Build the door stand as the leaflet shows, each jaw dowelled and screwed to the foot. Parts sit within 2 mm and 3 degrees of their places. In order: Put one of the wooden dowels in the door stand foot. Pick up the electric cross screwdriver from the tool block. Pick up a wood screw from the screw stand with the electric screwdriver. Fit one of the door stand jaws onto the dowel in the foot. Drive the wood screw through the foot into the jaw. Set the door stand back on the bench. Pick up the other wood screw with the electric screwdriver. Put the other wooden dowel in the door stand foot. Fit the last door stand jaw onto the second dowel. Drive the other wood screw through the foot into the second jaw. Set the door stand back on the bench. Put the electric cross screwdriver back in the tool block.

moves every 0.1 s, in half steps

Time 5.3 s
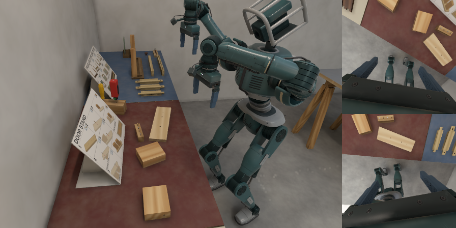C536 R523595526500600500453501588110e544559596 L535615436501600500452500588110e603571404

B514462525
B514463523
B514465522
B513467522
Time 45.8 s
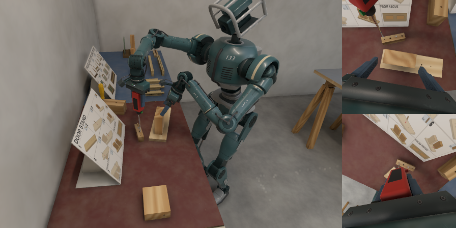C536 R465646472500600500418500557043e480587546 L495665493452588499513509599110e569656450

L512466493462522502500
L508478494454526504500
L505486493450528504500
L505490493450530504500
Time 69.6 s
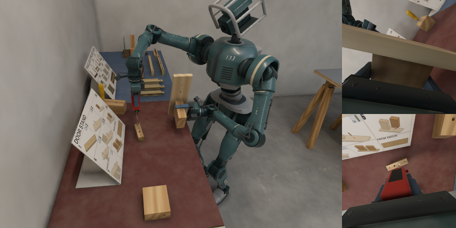C536 R460654486500600500484500599042e475585559 L509676499401500484496596526100e604671444

L500492500451498492500e481488490
L497492499451500492500e478484489
L497490499451500492500e478484489
L497490499452500491500
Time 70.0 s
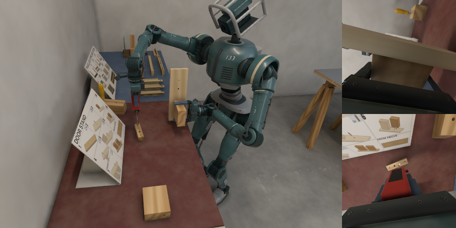C536 R460654486500600500484500599042e475585559 L509675499401500484502599489100e600668442

L498490501452500491500
L498492501452500491500
L498494501452500494500
L498494501452500494500
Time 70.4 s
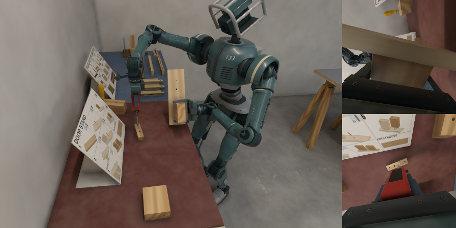C536 R460654486500600500484500599042e475585559 L508674499401500484508588453100e597666441

L497496499452500494500e477484492
L497500499452498491500
L497506499452498491500
L498510501452500491500
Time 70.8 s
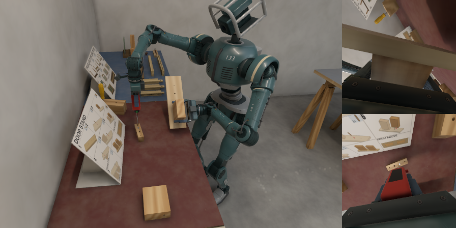C536 R460654486500600500484500599042e475585559 L508674499401500483513564424100e592663440

L498512501453500493500
L497516499453500493500e480486497
L497518499452500491500
L497522499454500490500
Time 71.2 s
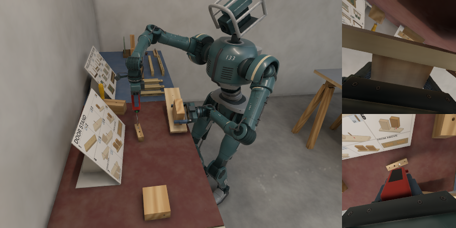C536 R460654486500600500484500599042e475585559 L507678498401500484515531406100e588660439

L500526500460500494500
L500530500469500496500
L500534500478500496500
L500534500487500498500
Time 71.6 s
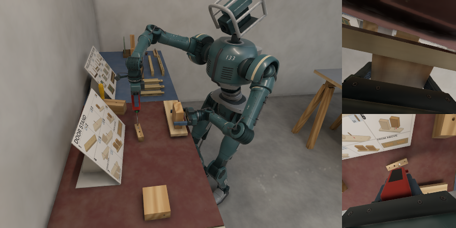C536 R460654486500600500484500599042e475585559 L507684498401500484516505401100e587661441

L501530502495500498500
L501524502
L501514502
L500510500
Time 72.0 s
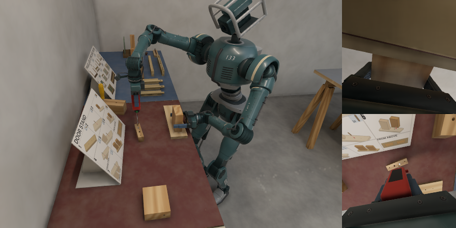C536 R460654486500600500484500599042e475585559 L507689499401501484516500401100e587662442

Le496498500
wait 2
L502504499
L502502499503500501500
R500498500 L500500500
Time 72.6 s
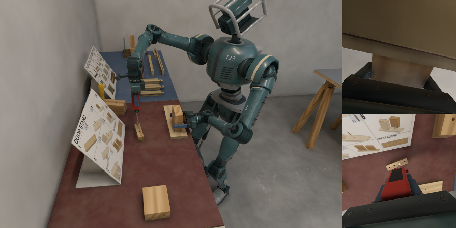C536 R460654486500600500484500599042e475585559 L507689499401501484516500401100e586662442

L500502500500500500510
hold
hold
hold
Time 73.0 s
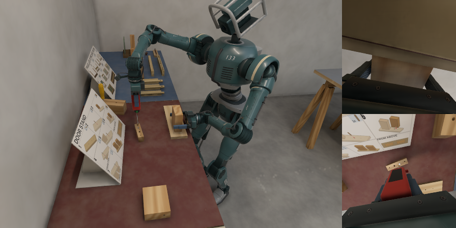C536 R460654486500600500484500599042e475585559 L507690499401501484516500401110e586662442

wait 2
R500502500
R501506502
R499512503
R499516503501500502500
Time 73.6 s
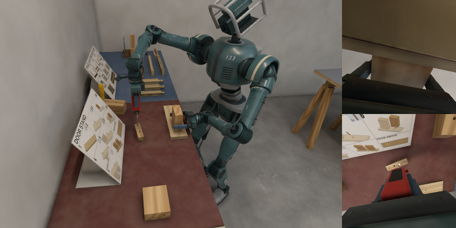C536 R460655486500600500484500599042e475586559 L507690499401501484516500401110e586662442

R499520503
R501520502
R500518500
R502516499
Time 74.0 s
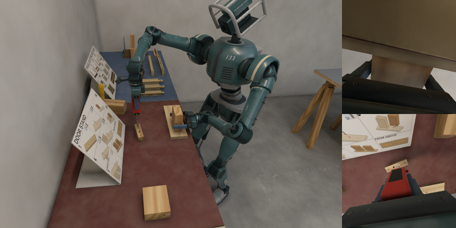C536 R460659486499600500484500599042e474587559 L507689499401501484516500401110e586662442

R500518500 L500500500
hold
hold
R499512503
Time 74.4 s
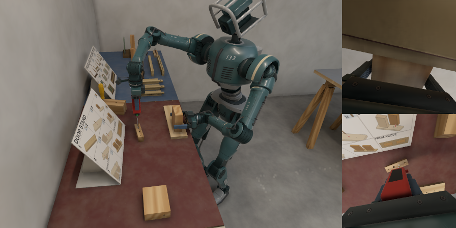C536 R460659486499600500484500599042e474588558 L507689499401501484516500401110e586662442

R499502503
R499490503
R500470500
R502448499
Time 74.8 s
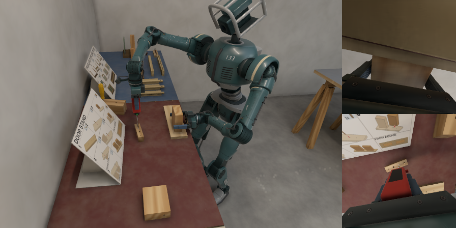C536 R460657486500600500484500599042e475587559 L507690499401501484516500401110e586662442

R502440499
R500444500
R500460500
R499476498
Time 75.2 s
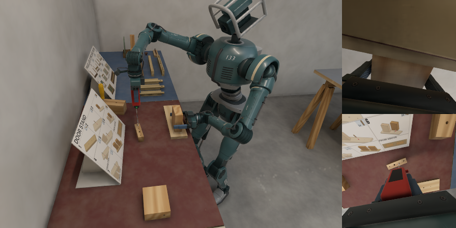C536 R460647486499600500484500599042e476583560 L507689499401501484516500401110e586662442

R500490500
hold
hold
hold
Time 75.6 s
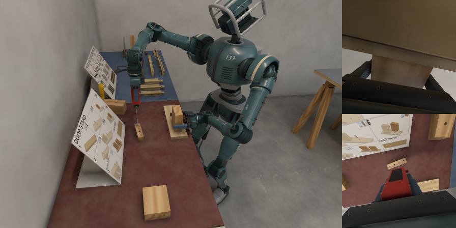C536 R460646486500600500484500599042e476582560 L507689499401501484516500401110e586662442

R500484500 L503488501
R500470500e508482498 L507474501
R502454499 L513452502
R502448499 L517434502
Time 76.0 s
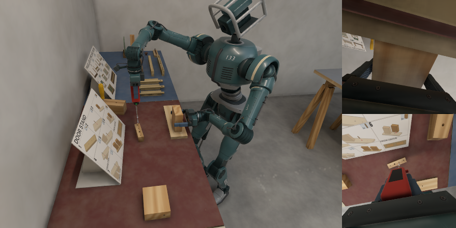C536 R460641486500600500484500599042e477580560 L508684499401501484516500401110e586661440

R499452498 L520416503
R500464500 L520408499502498499500e495472478
R500480500 L517416484507494492500e494468476
L510432468512492485500
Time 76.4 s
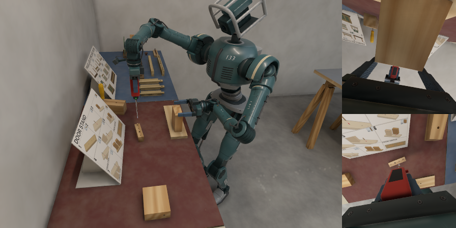C536 R460633486500600500484500599042e478577560 L512666498402504482518502402110e586655436

L502458444518486475500
L497482422525482466460
L496500407529478460460
L497508400529476457460
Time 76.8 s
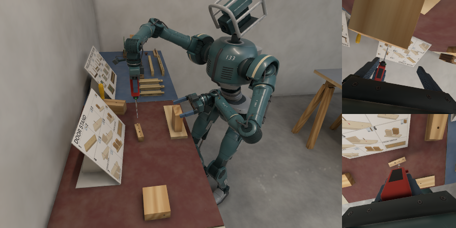C536 R460633486500600500484500599042e478577560 L512661486407526475529511405102e591648428

L498512397531476456460
L499514399533476455460
L500514401533476455460
L501510404531476456460
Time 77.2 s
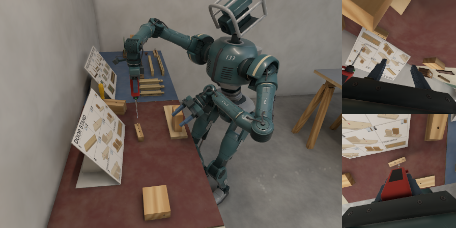C536 R460633486500600500484500599042e478577560 L511664462428563469552519417061e598638421

L502508413529478460462
L502508427524482465500
L501506447518486475500
L502502465511490483500
